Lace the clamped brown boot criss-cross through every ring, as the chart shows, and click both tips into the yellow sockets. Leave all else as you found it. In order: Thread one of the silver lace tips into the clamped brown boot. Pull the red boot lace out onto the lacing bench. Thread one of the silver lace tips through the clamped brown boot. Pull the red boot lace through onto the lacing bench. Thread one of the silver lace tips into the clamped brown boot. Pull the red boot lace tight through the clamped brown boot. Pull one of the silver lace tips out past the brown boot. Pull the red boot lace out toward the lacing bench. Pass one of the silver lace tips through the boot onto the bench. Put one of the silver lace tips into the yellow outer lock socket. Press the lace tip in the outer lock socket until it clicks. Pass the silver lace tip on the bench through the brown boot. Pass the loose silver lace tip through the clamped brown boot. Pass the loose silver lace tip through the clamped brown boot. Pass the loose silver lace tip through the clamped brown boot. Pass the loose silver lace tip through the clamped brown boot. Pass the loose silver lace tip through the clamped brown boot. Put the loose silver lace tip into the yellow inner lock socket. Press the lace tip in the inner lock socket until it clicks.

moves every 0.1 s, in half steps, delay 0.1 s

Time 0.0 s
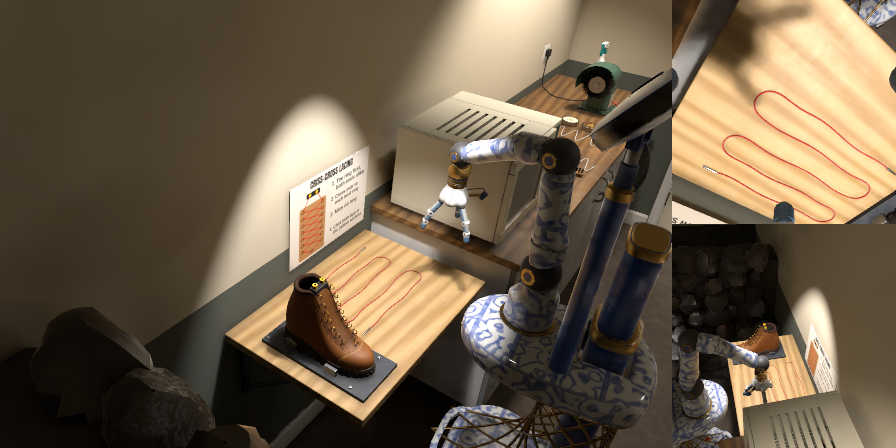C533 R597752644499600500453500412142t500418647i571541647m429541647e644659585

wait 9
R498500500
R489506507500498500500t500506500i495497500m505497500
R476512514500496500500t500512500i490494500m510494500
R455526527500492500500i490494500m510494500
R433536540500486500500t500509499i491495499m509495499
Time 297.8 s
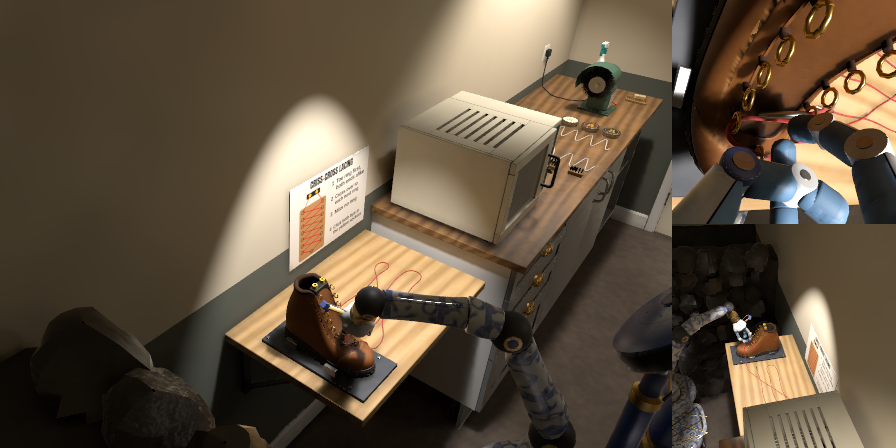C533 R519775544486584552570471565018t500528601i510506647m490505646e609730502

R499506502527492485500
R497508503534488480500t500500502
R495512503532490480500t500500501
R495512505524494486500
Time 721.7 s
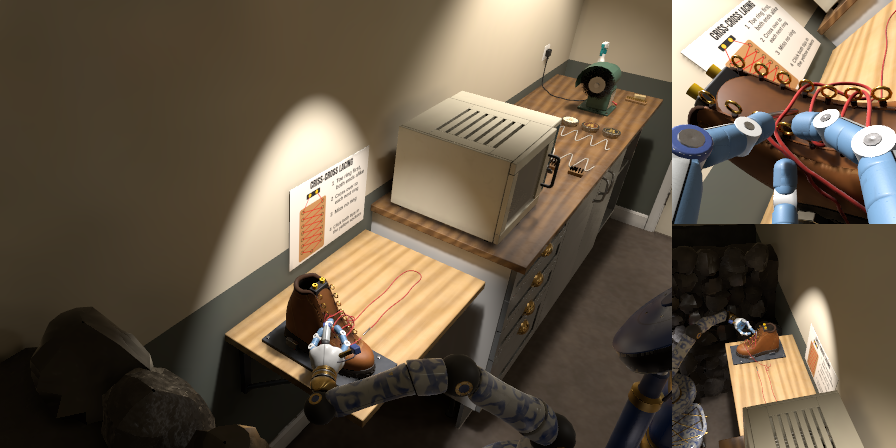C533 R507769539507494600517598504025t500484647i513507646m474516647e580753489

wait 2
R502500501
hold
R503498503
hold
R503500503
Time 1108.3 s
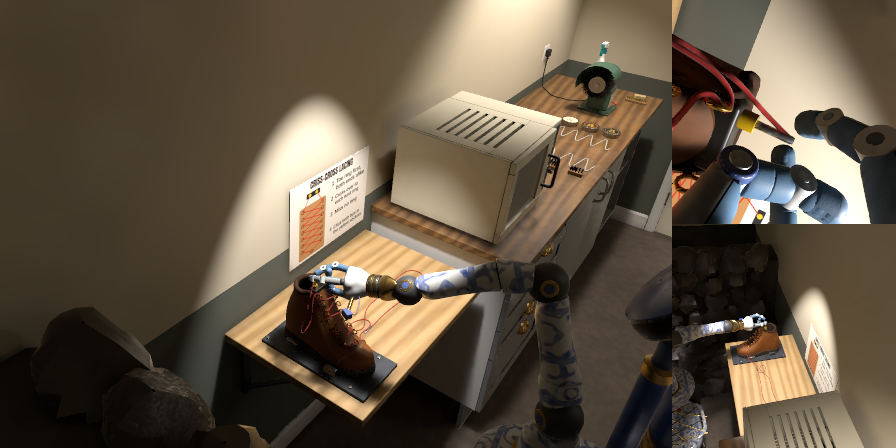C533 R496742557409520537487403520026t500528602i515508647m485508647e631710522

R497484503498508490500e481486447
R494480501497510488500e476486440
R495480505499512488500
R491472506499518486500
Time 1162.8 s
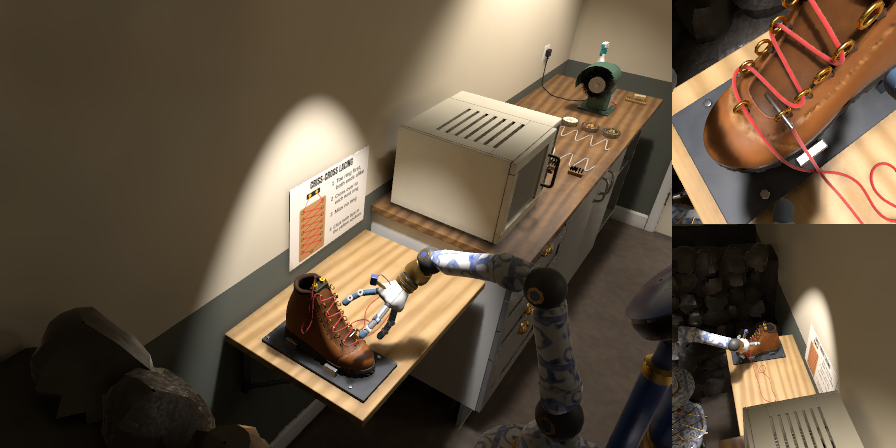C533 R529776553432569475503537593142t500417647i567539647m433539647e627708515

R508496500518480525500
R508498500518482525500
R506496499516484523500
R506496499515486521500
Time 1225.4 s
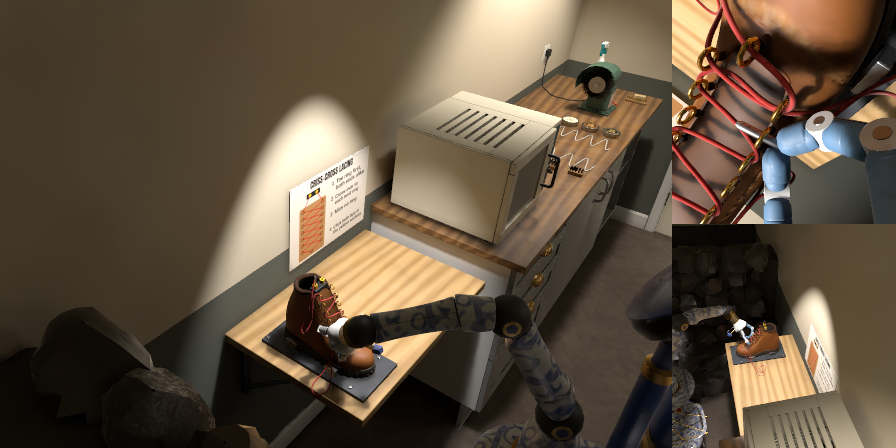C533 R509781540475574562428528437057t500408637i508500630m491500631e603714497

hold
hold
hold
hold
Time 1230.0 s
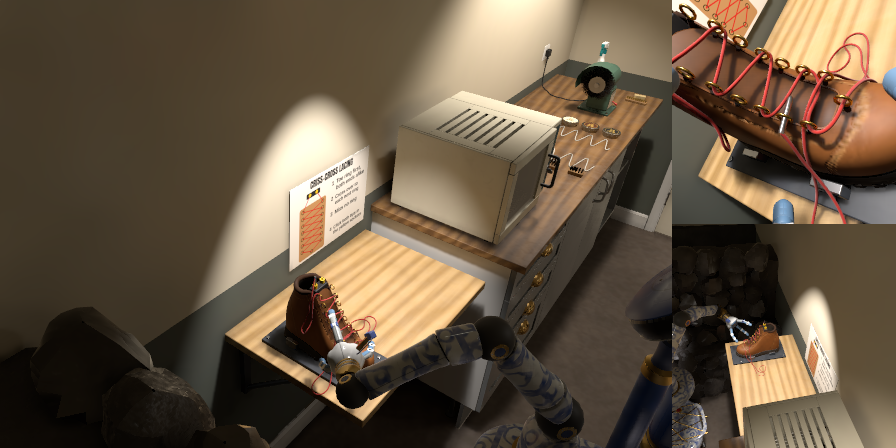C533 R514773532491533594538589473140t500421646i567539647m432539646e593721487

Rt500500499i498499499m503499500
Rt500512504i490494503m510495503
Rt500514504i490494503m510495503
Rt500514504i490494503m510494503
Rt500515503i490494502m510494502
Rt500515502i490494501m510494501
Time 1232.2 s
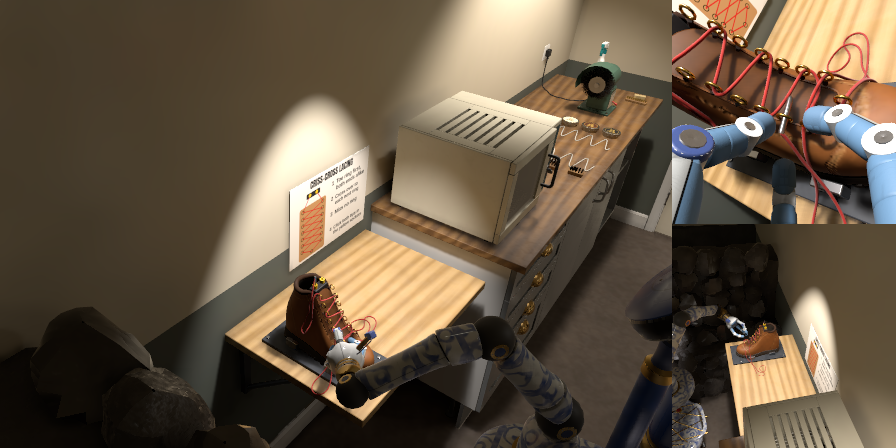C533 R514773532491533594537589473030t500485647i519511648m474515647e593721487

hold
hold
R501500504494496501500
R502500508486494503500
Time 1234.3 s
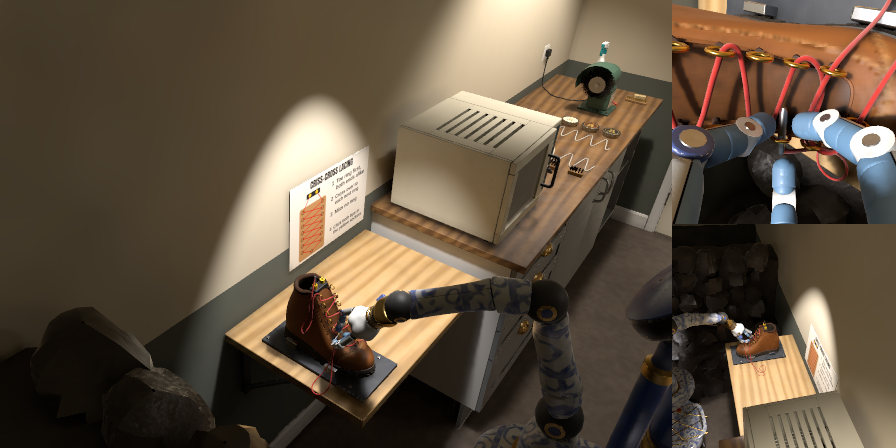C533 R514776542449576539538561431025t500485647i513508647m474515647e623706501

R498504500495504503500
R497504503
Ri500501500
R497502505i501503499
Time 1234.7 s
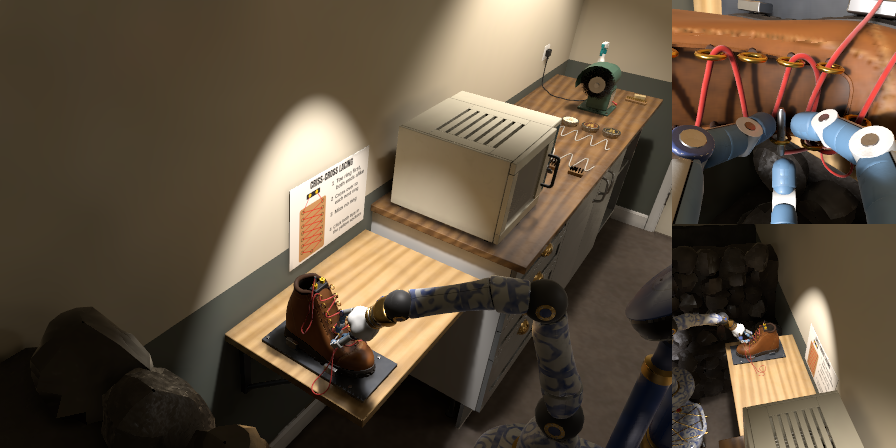C533 R514777542448577538535559427024t500485647i513507647m474515647e622706502

R497502503
R497502503i502504500
Ri504504501
Ri504503502
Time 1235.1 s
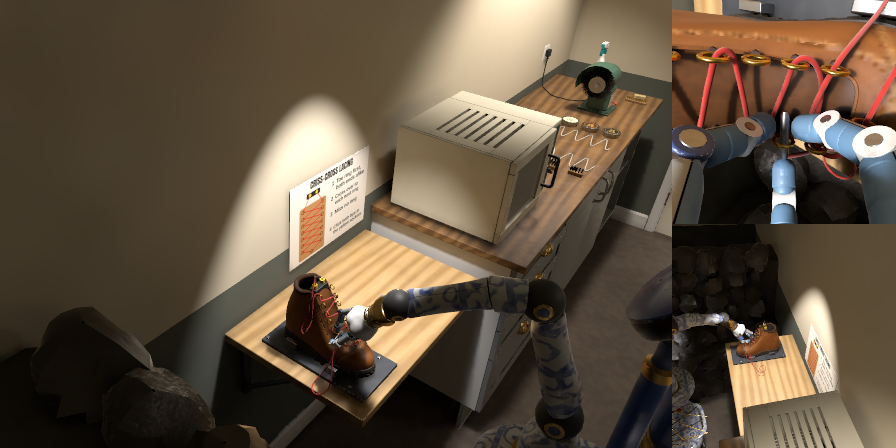C533 R513777542448577538535559427024t500485647i512508645m474515647e622707502

hold
Ri502500502
R500504502497500495500i501499502
R500504502493500489500i500498501
R499502502491500488500
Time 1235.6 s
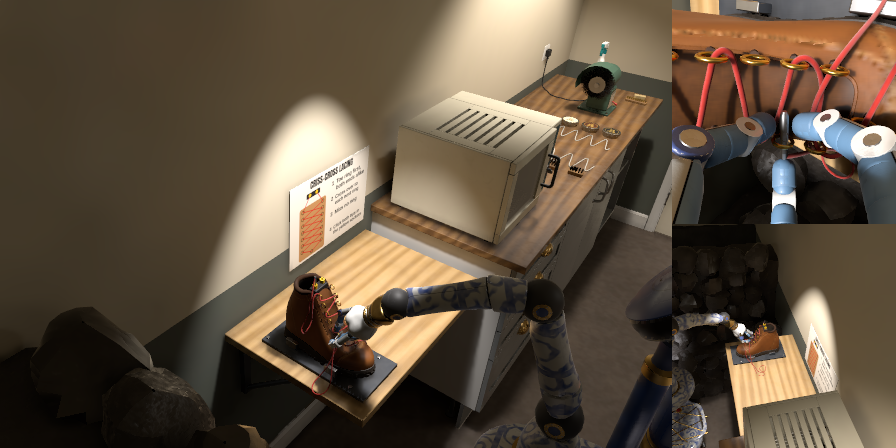C533 R513778542450579537536557426025t500485647i513507647m474515647e621707503

R498500500491500488500
R500500500494500491500i501501500
R500498500497500497500
hold
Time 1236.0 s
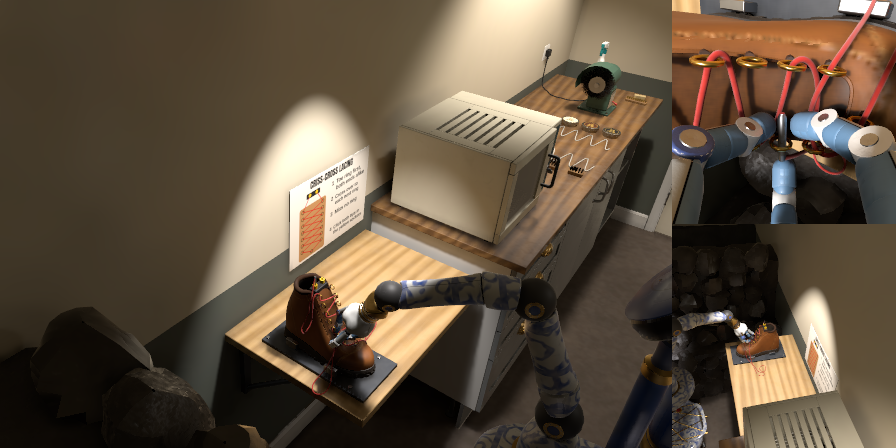C533 R513778542456584533540551424024t500485647i513507647m474515647e618708505

R500500500
Rt500505500i495498500
hold
hold
hold
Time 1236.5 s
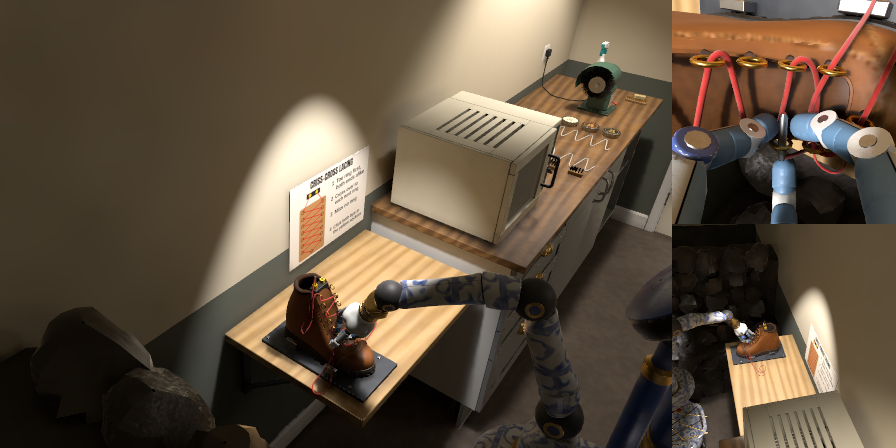C533 R513778542456584532540550424021t500488647i511506647m474515647e618708505

Rt500503499i498498499
Rt500504498i497497498
Rt500506497i496496498
Rt500507497
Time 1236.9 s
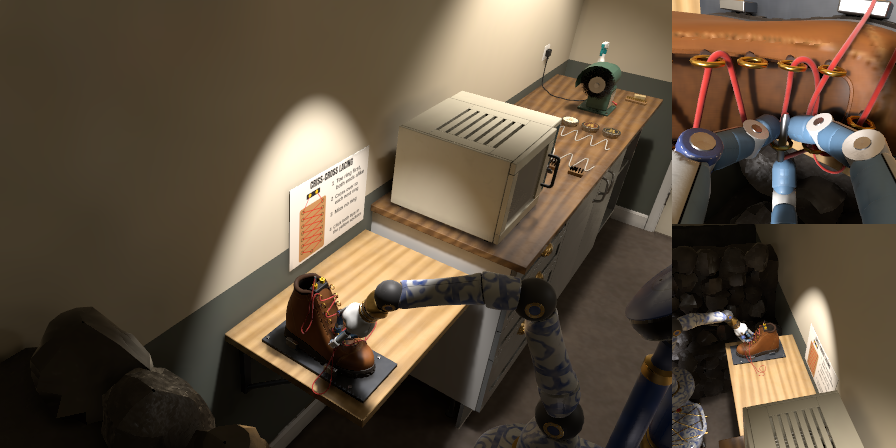C533 R513778542456584532540550424019t500489647i509506647m474515647e618708505

Rt500507497i496495497
Ri496495497
hold
hold
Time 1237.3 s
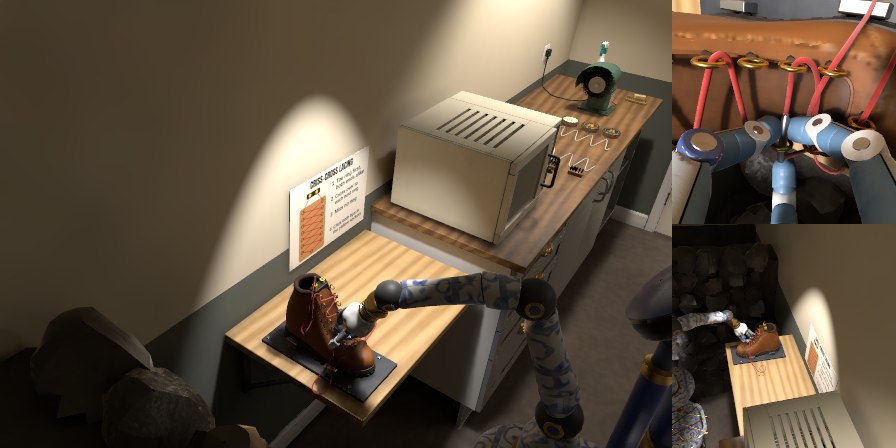C533 R513778543456584532540550424018t500490647i508505647m474515647e618708505

Rt500500499i500499500m494503500
hold
Rt500501500i500498500m494503500
Ri500497499m494504500
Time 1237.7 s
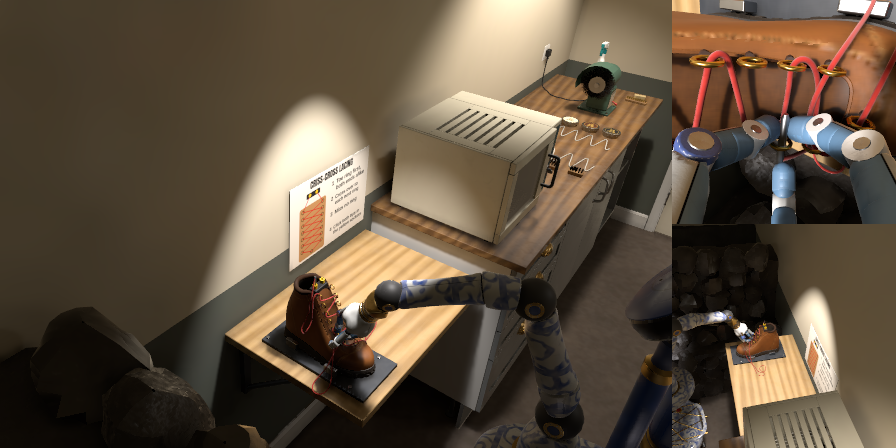C533 R513778542456584532540550424022t500489647i509506647m469518647e618708505

Rt500504500i499497499
Rt500505499i498496498
hold
hold
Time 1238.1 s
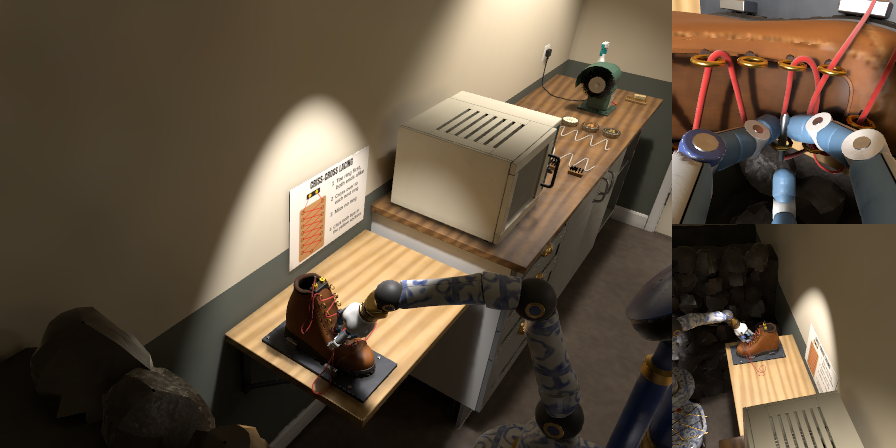C533 R513778542456584532540550424025t500490648i509505647m465521647e618708505

hold
R503500503
R504500507
R506500509
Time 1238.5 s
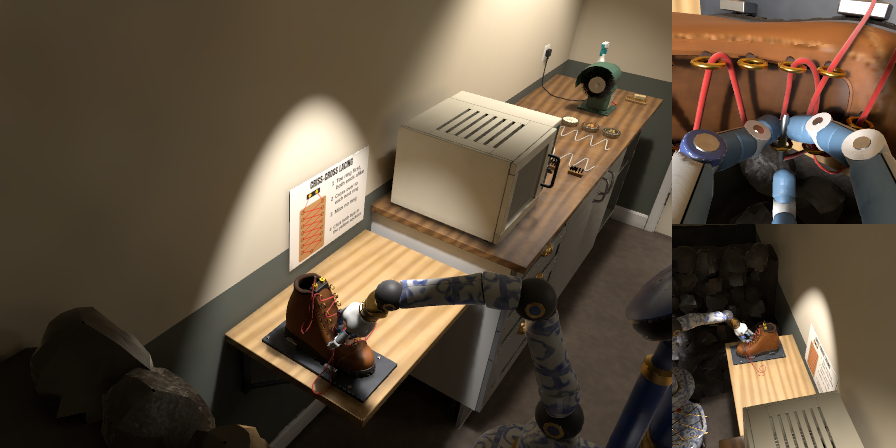C533 R513778543456584532540550424025t500490648i509505647m465521647e618708505

R506498509
R509496510t500500498i499500500
R509496510i498499499
R511496510t500499498
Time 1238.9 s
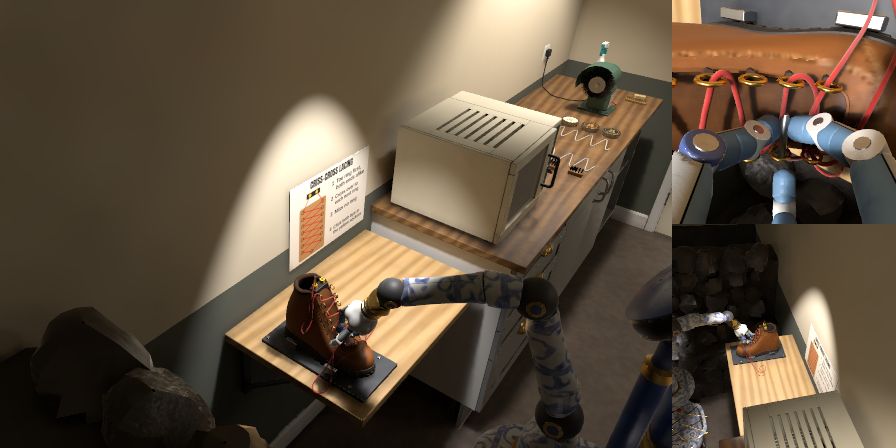C533 R515777545456584532540550423026t500489647i509506647m465521647e619708506

R510494508t500501497i497497498
R513488503t500502498i497496498
R514486499t500504499i497496498
R516484496
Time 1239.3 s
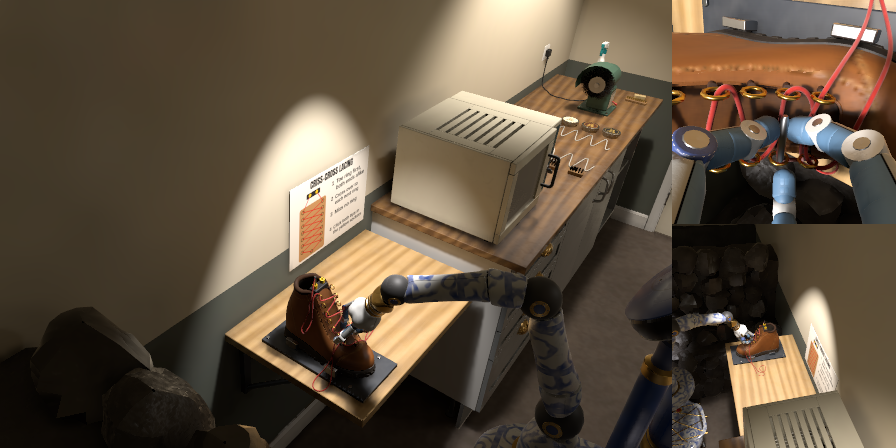C533 R517776546456584532540551424026t500489645i508505647m465521647e621707505

R514486497
R507490496
Rt500501501i500499500
Rt500502501
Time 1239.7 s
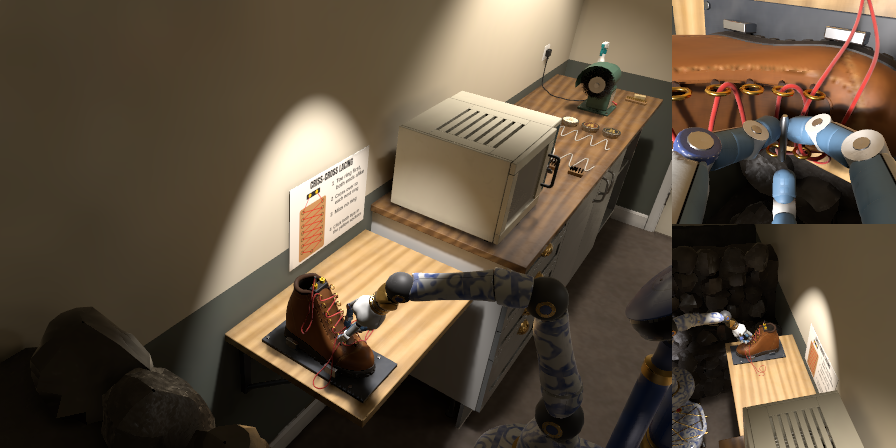C533 R519773545456584532540551424025t500489646i508505647m465521647e624706504

Rt500504501
hold
Rt500504499i498497499
Rt500503497i497496498
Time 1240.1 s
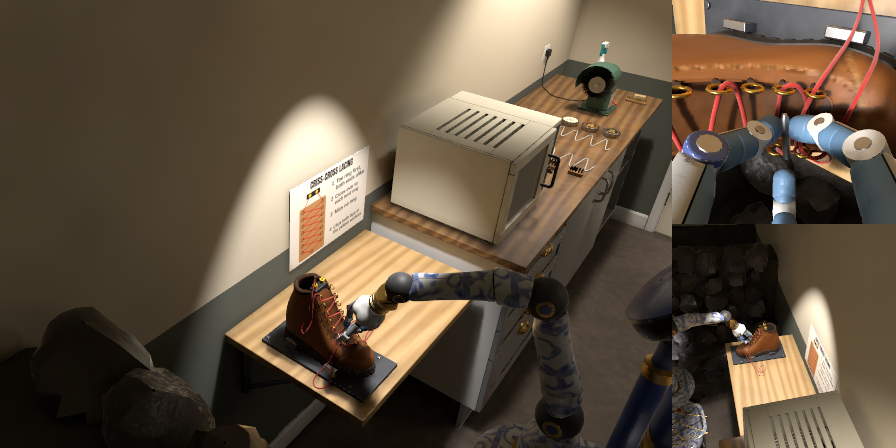C533 R519773545456584532540550424026t500491648i510506647m465521647e624706504

hold
R504498501498504500500
R511494504499510502500
R518488506499520502500
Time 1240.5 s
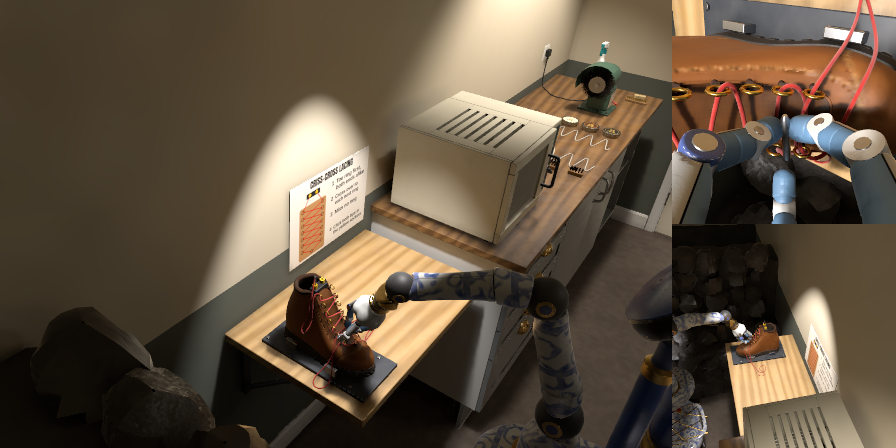C533 R520773545457584533538550422025t500491647i509506647m465521647e624706504

R525484509499528504500
R528486516497528503500
R532490523494524501500
R533494535489518498500
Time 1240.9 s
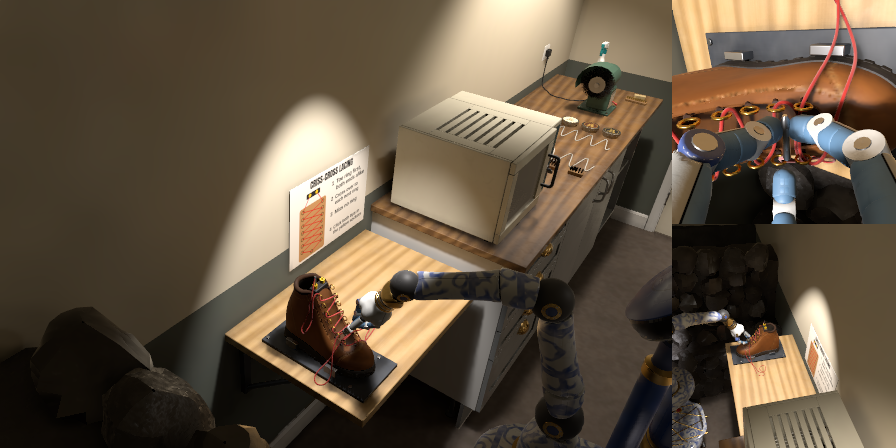C533 R525770548461584538523549416025t500491647i509506647m465521647e626705502

R536498547486512495500
R537500553484508493500
R537500553482506492500
R539504553484506491500
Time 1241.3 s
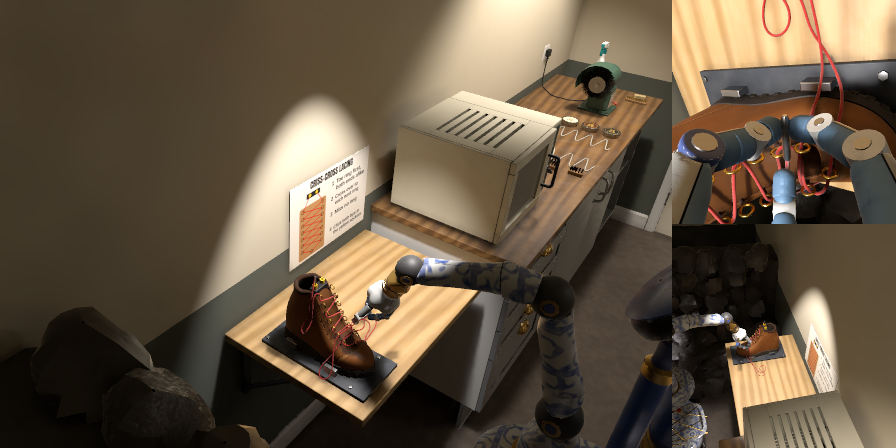C533 R532770558467588533517540410025t500491647i509506647m465521647e627705504

R541510552486508491500
R542518550488508493500
R543524545488506493500
R545530543489506490500
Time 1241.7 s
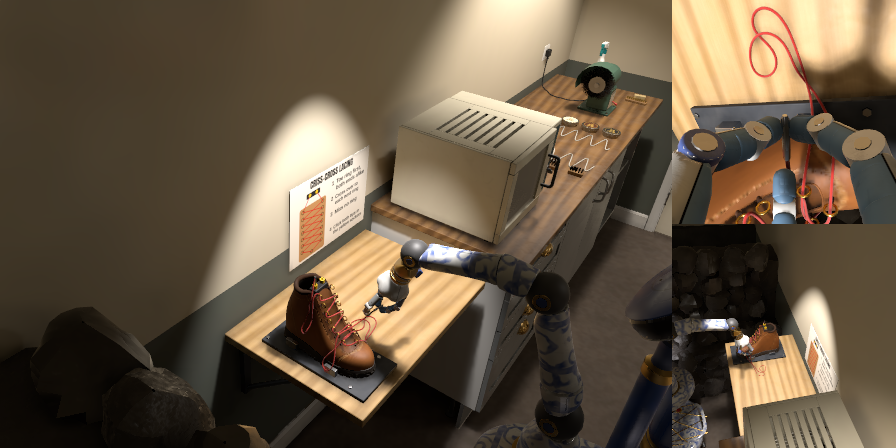C533 R541773568473593525514530406025t500491647i509506647m465521647e626707509

R545532543489506490500
R545532543490506492500
R547532542490506492500
R544532539490506492500
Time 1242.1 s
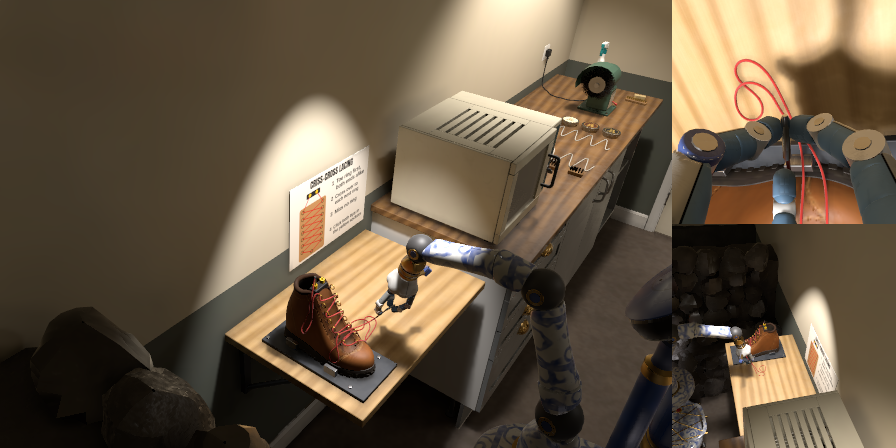C533 R550780577480596519512521403025t500491647i509506647m465521647e625708514

R542532539491506490500
R538532538491504490500
R535534535492504492500
R532534534492504494500
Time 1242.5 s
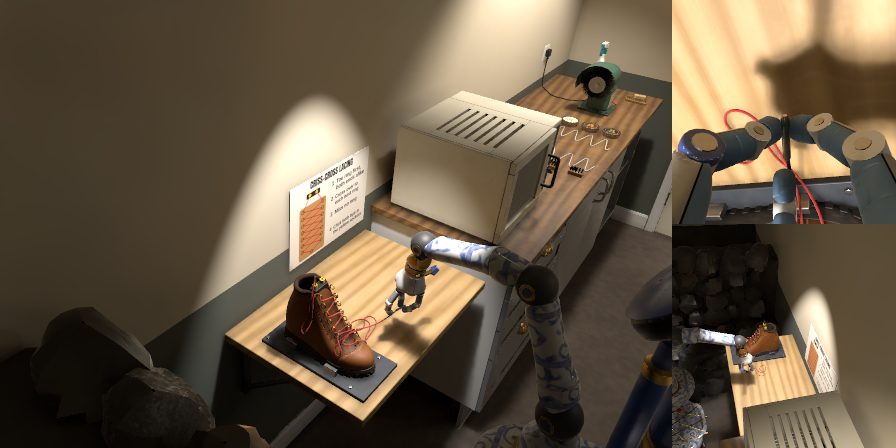C533 R559787585487598513510514401025t500491647i509506647m465521647e624711520

R530532532494502493500
R530534530494502493500
R530534530492502492500
R527530529494502493500
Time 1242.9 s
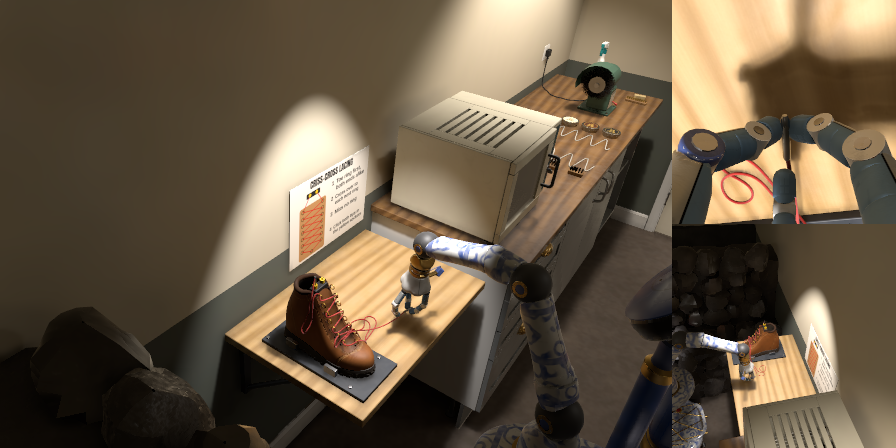C533 R565794591492599508508509401025t500491647i509506647m465521647e623714526

R520524524497502495500
R513514513497502497500
hold
hold
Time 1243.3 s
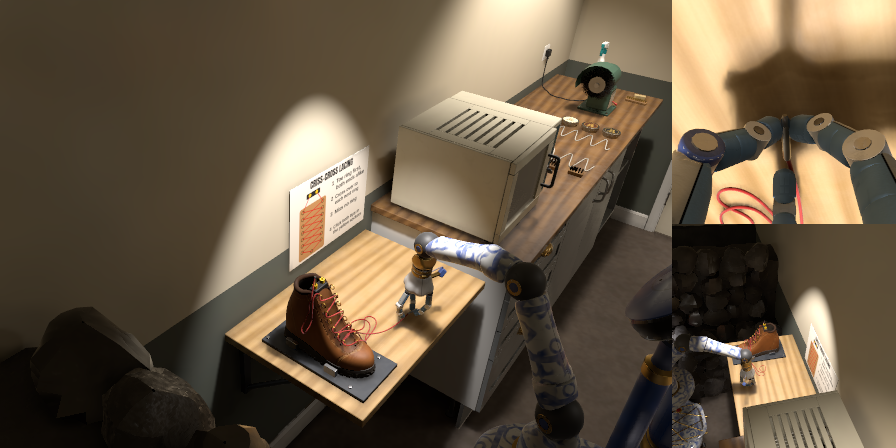C533 R569798595496600505507505400025t500491647i509506647m465521647e622717531

R500500500
hold
R500500500
R500500500
R502506501498498500500
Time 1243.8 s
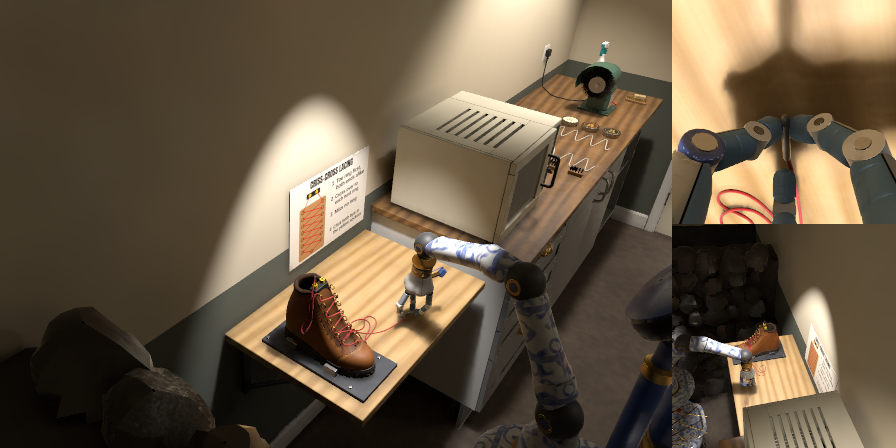C533 R569798595496600505507505400025t500491647i509506647m465521647e622717531

R505512505494496501500
R508516508492494502500
R509518510492496502500
R511514510494496501500
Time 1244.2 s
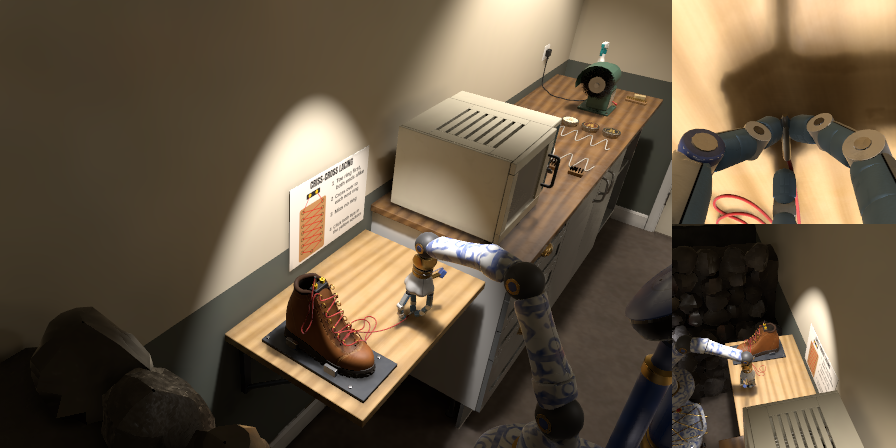C533 R570800596495600501510502400025t500491647i509506647m465521647e622718534

R512510509494498501500
R512508509494500501500
R510508508
R505502505498500499500
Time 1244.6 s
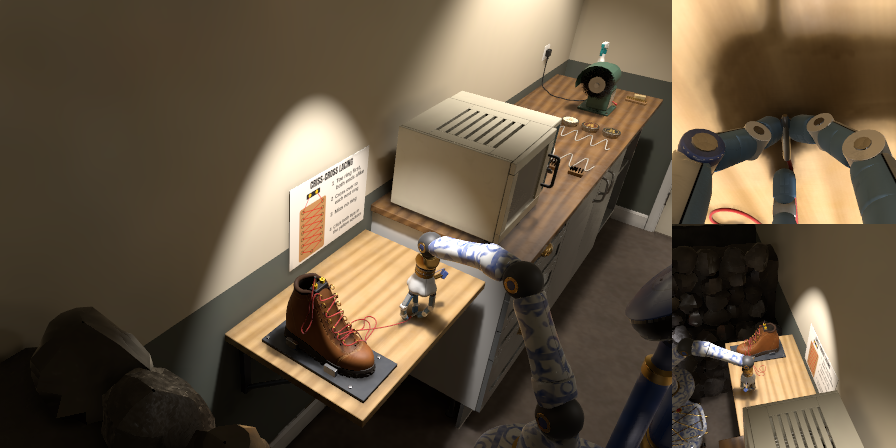C533 R572803598494600497511497401025t500491647i509506647m465521647e623720537

R502500501
R500500500500500500500
hold
hold
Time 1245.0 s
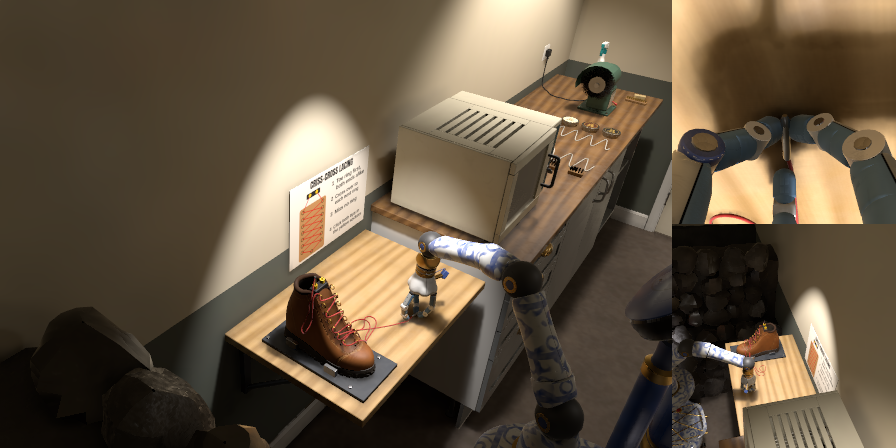C533 R573804599494600496511496401025t500491647i509506647m465521647e622721538

hold
hold
R500500502
R502502501
R502502501
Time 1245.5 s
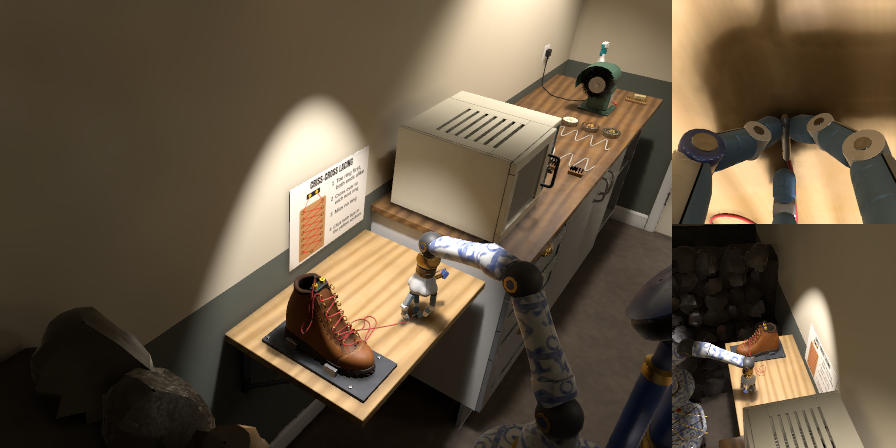C533 R573804599494600496511497401025t500491647i509506647m465521647e623721538

R502502501
R503504503
hold
R502502501
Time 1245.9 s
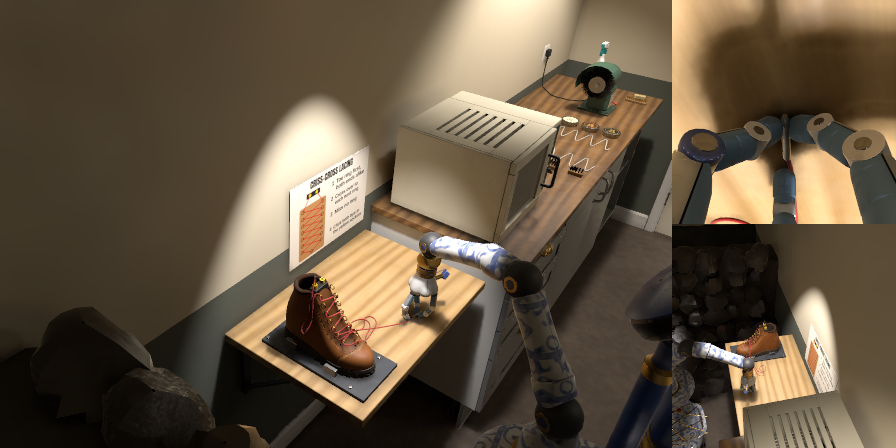C533 R574804599494600496511497401025t500491647i509506647m465521647e623721538

hold
hold
Rt500499500i499498499
Rt500495499i504502500
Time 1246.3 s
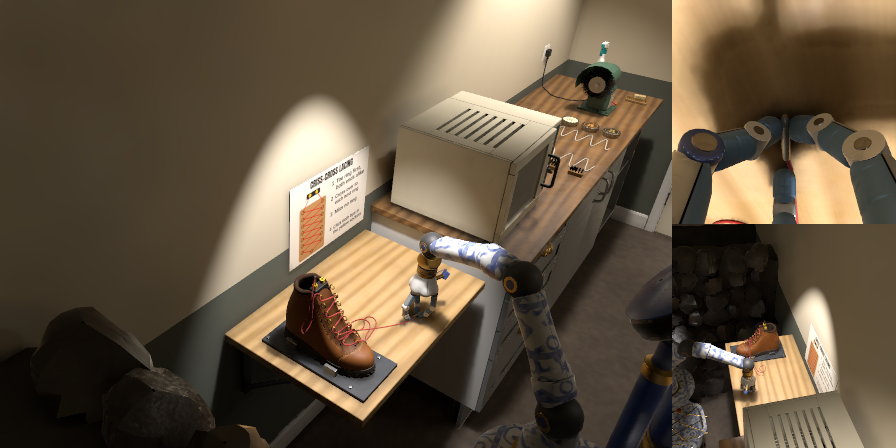C533 R574804599494600496511497401025t500491647i509506647m465521647e623721538

Rt500495499
Rt500495499i504502500
Rt500493500i504503500
Rt500495501i505503500
